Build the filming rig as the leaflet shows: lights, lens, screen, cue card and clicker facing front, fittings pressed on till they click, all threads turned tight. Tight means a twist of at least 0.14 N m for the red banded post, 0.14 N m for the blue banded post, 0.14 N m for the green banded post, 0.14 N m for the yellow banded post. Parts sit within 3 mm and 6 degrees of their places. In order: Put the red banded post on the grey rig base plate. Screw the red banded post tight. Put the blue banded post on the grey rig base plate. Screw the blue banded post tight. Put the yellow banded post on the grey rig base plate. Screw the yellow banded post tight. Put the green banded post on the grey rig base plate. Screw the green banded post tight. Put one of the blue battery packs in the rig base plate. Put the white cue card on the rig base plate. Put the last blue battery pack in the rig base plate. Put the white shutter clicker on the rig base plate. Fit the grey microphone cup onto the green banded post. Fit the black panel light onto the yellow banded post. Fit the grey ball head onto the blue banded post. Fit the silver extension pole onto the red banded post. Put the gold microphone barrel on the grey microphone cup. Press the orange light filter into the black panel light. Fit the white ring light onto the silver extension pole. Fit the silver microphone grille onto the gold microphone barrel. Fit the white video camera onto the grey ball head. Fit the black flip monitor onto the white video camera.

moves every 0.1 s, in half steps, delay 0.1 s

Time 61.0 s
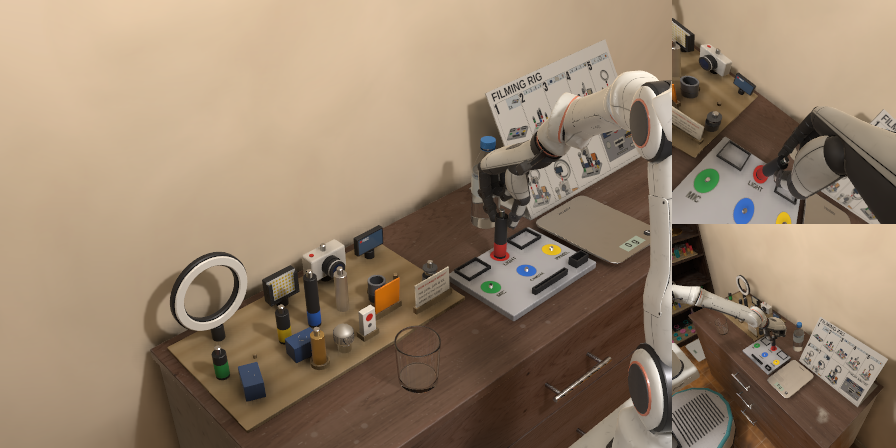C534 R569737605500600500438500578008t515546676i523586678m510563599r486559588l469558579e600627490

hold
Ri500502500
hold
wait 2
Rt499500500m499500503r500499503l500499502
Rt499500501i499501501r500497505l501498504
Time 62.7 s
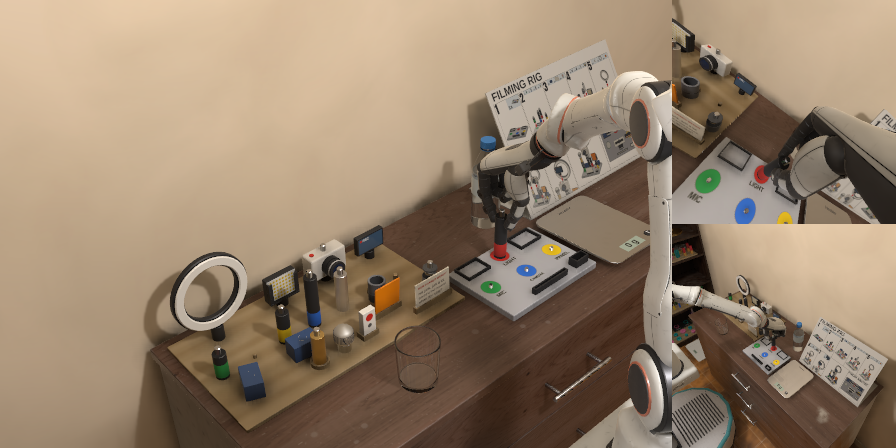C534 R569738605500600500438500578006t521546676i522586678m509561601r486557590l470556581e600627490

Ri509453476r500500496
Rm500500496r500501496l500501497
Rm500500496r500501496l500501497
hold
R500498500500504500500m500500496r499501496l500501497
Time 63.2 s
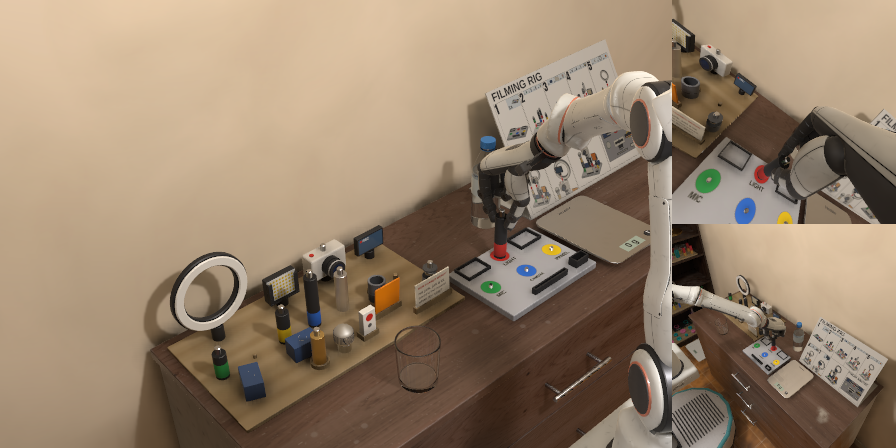C534 R569737605500600500438500578006t521547676i522586678m509562594r486558583l470558575e600627489

R500496500500512500500
R500496500500516500500m500501497r499502498
R502498500500516500500
R502498500500516500500t508548478m500502498r500502499
R502498500500518500500
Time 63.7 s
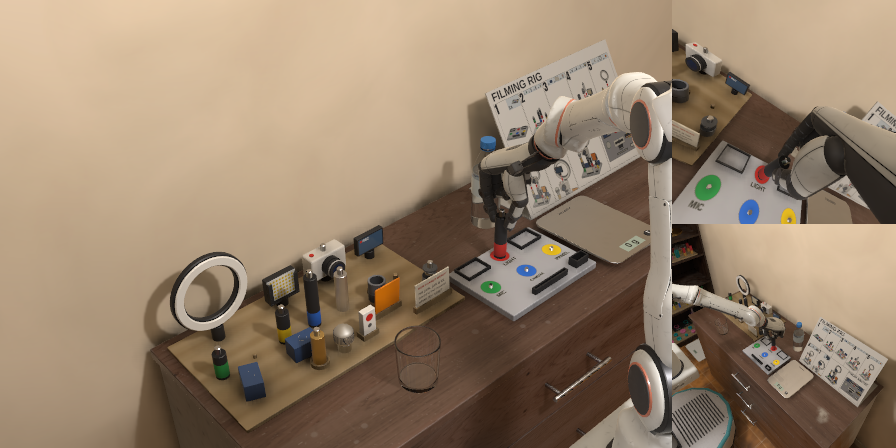C534 R569737604499600500447500585006t519547676i522586678m509563590r486559580l469559573e599626488

R502498500500518498500
R502498500502516498500
R502498500502516498500t512548478r499501499
R504498500500518500500
R504498500500518500500
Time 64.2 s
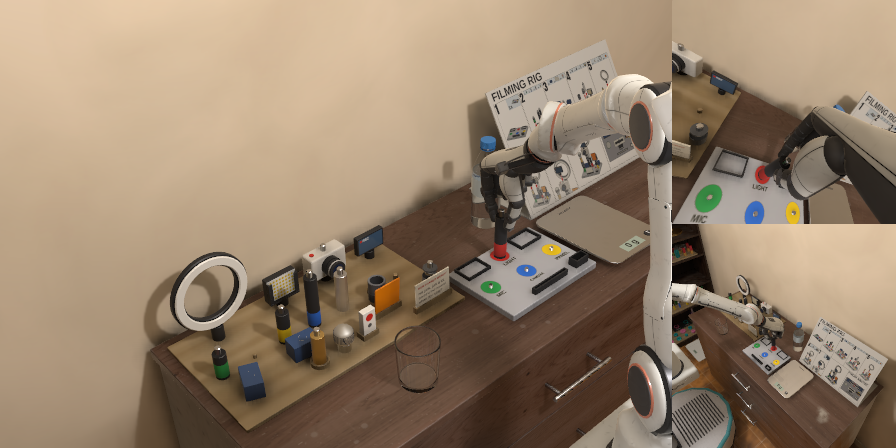C534 R568738604500600500460500592007t516547676i523586678m509564589r486561580l469559573e598625486

R504498500502516498500
R504498500502516498500t515547478
R504496502500516498500
R504496502500518498500
R504496500500518498500t517548478
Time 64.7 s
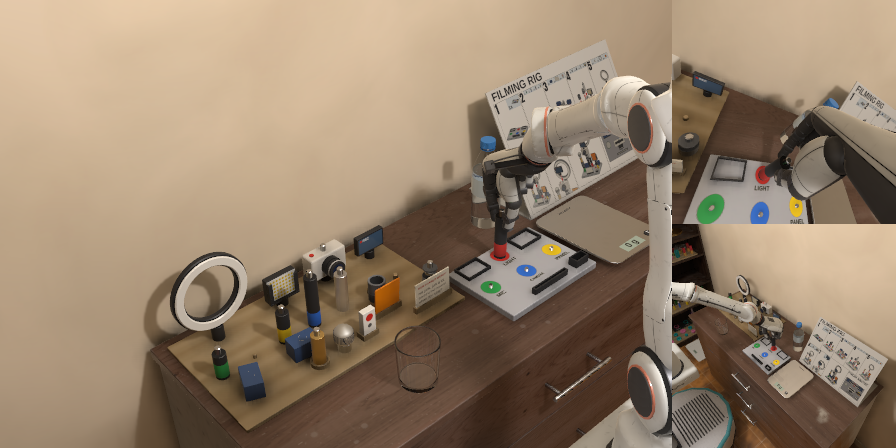C534 R568738604499600500474500597007t515547675i523585678m509564589r485561580l469559573e597625484

R504496500500514498500
R504496500500510498500
Rt519548477i509454476
R504496500500506500500
R504496500500508500500
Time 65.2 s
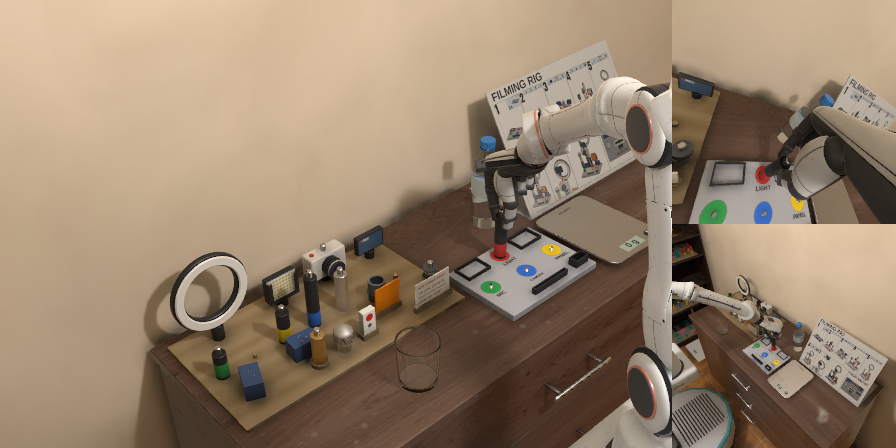C534 R568738604499600500483500598007t515547675i523586678m509564589r485561580l469559573e597624483

R506496500502508498500
R504496500502506498500t520548477i509455477
R504496500500506498500
R506496500500508500500
R504496500500508500500t521548477
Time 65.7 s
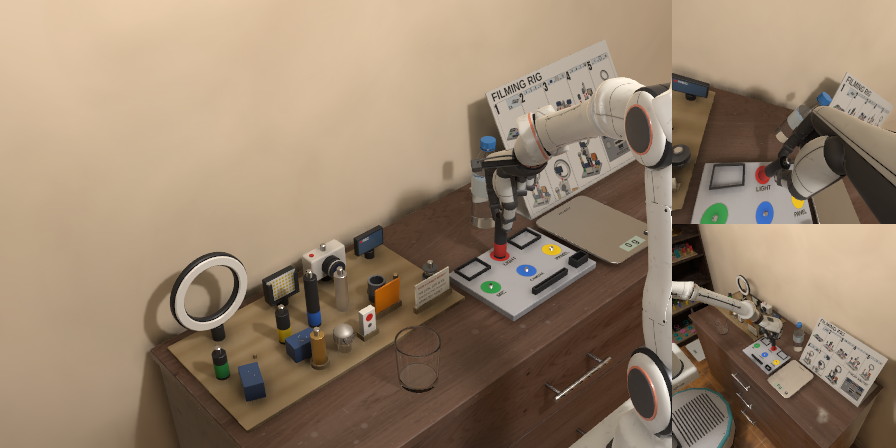C534 R568738605500600500488500599006t515547675i523585678m509564589r485561580l469559573e596624483

R502498498500500500500
Rt522549476
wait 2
Rt523549476
Rt520544481i507459480
Rt510521494i502480493
Rt500499500i500501500l500500501
Rl500500501
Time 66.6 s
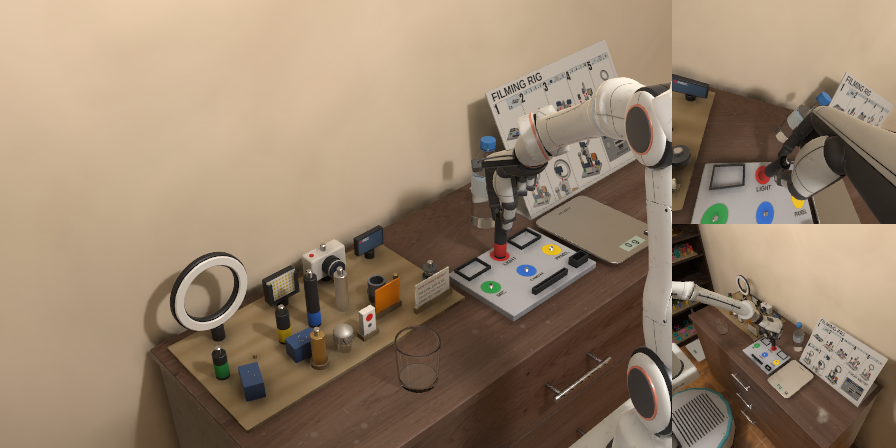C534 R568738604499600500487500599007t515547676i523586678m509564589r485561580l469559573e596624483

Rt501499500i500502500l501500500
Rt501499500i500501500l501500500
Rt501497500i500503500
Rt504491500i499508500m500498507r501497504l500500504
Rt505493501i499508500m500499506r501497509l501497507
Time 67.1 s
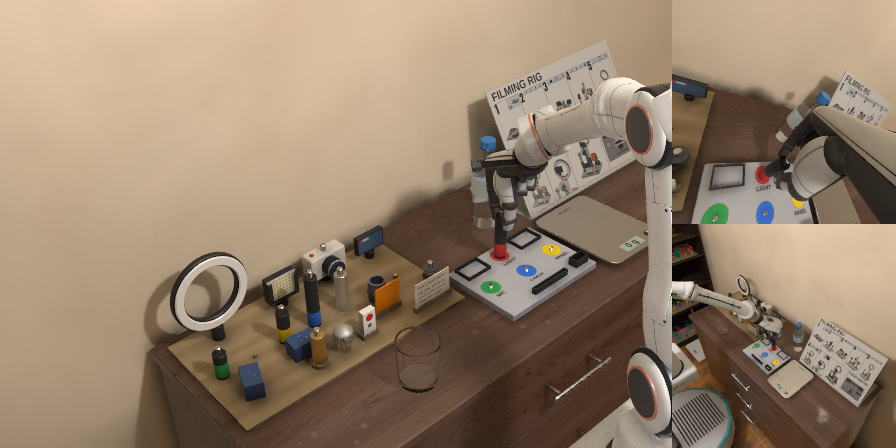C534 R568738604499600500488500599012t515543676i523589678m509564589r485561580l469559573e596624483

Rt505496501i499504500m499498512r500497509l501498504
Ri499500500m499499507r500499503l502497505
Rt501501500m500502505r500500503l501498504
Rt501501500m500500503r500500503
Rm500500503l500500503
